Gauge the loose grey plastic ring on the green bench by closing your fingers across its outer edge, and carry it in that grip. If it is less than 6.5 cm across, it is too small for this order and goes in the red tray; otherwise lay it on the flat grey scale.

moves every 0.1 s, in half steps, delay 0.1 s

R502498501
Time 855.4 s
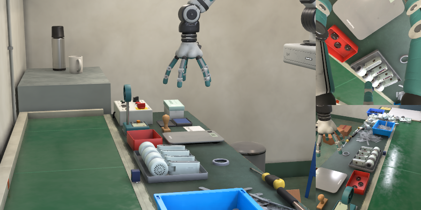C512 R528577746500600500519500402158t500410647i585472647m553573647r447573647l415472647e606450764

Ri502499499l498499499
Ri510497495l490497495
Ri519494489l481494489
Ri518494489l482494489
Ri516495489l484495489
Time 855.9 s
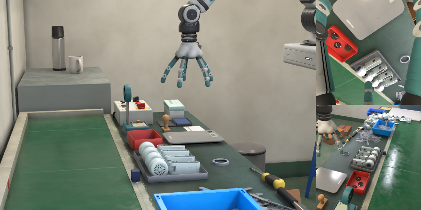C512 R528577746500600500519500402158t500410647i603466637m553573647r447573647l397466637e606450764

Ri512496491l488496491
hold
hold
R502498501
R506502492500504500500t500504500m498497500r502497500
R510506478500508500500t500507500m496494500r504494500
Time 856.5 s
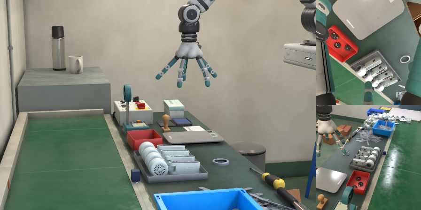C512 R528577745500600500518500402158t500410647i613463629m553573647r447573647l387463629e606450764

R518512459500512500500t500510500m494492500r506492500
R522520442500516500500t500510500m494492500r506492500
R529530425500520500500t500509500m494492500r506492500
R532538413499522502500t500507500m494492500r506492500
R534542410499524502500t500505500m494491500r506491500
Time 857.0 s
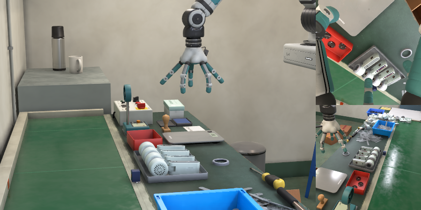C512 R535584727500600501501501400131t500426647i613463629m543559647r457559647l387463629e605453755

R535546413498524499500t500505500m494491500r506491500
R532548413498522499500t500506500m494491500r506491500
R531552415499522502500t500507500m494492500r506492500
R532556418499524502500t500508500m497497500r503497500
R530560419498524499500t500508500m498497500r502497500
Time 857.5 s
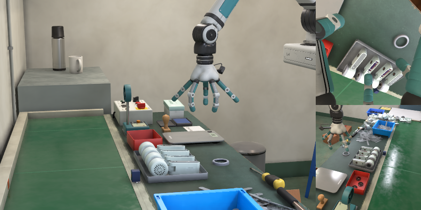C512 R542597705500600501481501402107t500434647i613463629m535548647r465548647l387463629e603462740

R530564424498524499500t500497500m499499500r501499500
R528566427497524501500t500504500i499501501m494492499r506492499l501501501
R527568431499522502500t500499500i500500499m499499500r501499500l500500499
R524570439499520502500t500504500i500500499l500500499
R520564453497518501500i501500499m501501500r499501500l499500499
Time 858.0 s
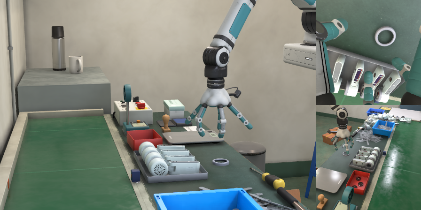C512 R550618683500600501458501409098t500439647i612464630m532544647r468544647l388464630e600477726

R512552467497514501500t500504500m501502500r499502500
R508534481500508500500
R506522492500506500500
hold
R502500501
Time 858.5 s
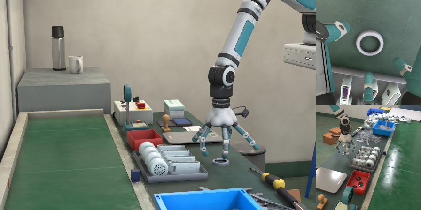C512 R552627677500600501451501413098t500443647i613464629m533546647r467546647l387464629e599485721

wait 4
R502496504
hold
hold
hold
R502512501t500503500m498497500r502497500
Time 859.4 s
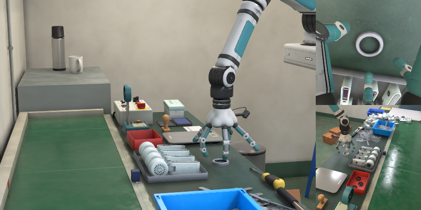C512 R552627678500600500451500413098t500443647i613464629m533546647r467546647l387464629e599485721

R502526501t500507500m496494500r504494500
R502532501t500510500m494492500r506492500
R502528501t500511500m494491500r506491500
R500516500t500511500m493490500r507490500
R502506501t500511500m493490500r507490500
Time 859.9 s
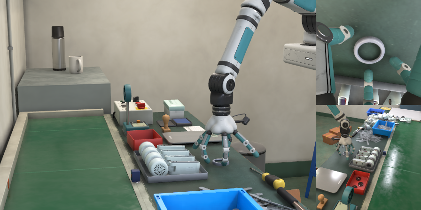C512 R552634677500600500451500413072t500456647i613464629m526536647r474536647l387464629e598490720

R502500501t500511500m493490500r507490500
Rt500511500m493490500r507490500
Rt500506500m496495500r504495500
Rt500502499m499499499r501499499
Rt500506497i498500502m497496498r503496498l502500502
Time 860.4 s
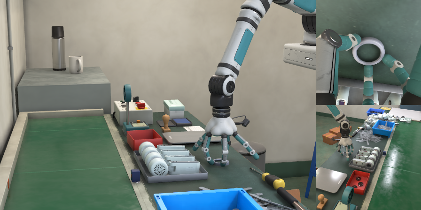C512 R552634677500600500451500413052t500467647i613464629m520528647r480527647l387464629e598491720

Rt500510495i495501504m494493496r505493496l505501504
R502500504t500512495i494502505m493491496r507490496l506502505
Ri494502505l506502505
R502498504i494502505l506502505
R502490504i494502505l506502505
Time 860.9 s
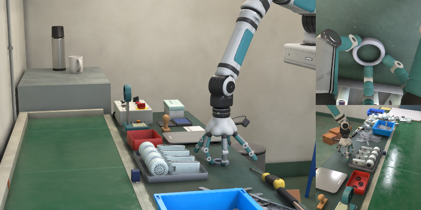C512 R552634677500600500451500413050t500468646i605466636m520527647r481527647l395466636e598491720

R499480504i494502504l506502504
R494460506500496500500i494502504l506502504
R489446512500490500500i493502504r507491496l507502504
R477430520500486500500i493502504l507502504
R463424533500482500500i493502504l507502504
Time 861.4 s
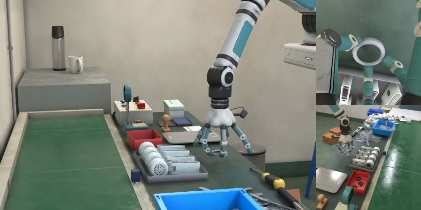C512 R548621681500600500458500409050t500468646i595469642m520527647r481527647l405469642e599482723

R449426543500478500500i493502504l507502504
R441436552500474500500
R433448556500474500500
R428458560500474500500
R424468562500472500500
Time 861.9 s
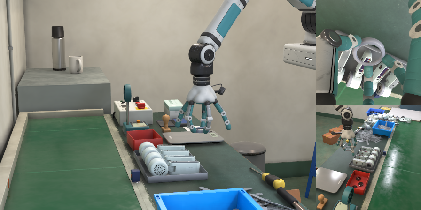C512 R530607695500600500482500402050t500468646i589471645m520527647r481527647l411471645e595475735

R425476565500472500500
R424484567500474500500
R422492565502474501500
R422500565502472501500
R422506565500472500500
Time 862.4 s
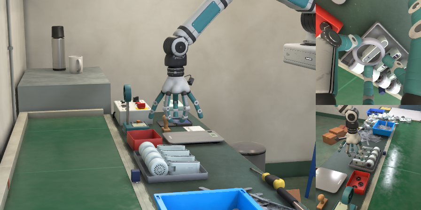C512 R511604711501600500505500400050t500468646i589471645m520527647r481527647l411471645e586481744

R422514565499474502500
R425520565499474502500
R430528561502474501500
R433534556502476501500
R447536546499480502500
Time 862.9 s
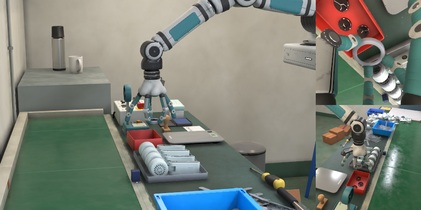C512 R489612729501600500531500405050t500468646i589471645m520527647r481527647l411471645e576500752

R461532536499486502500
R475524522501490503500
R487516513501494503500
R496506507
hold
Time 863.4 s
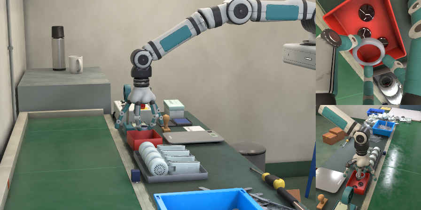C512 R484617733500600500538500407050t500468646i589471645m520527647r481527647l411471645e574512755

hold
R504510501
R506526499
R506538499
R503540499
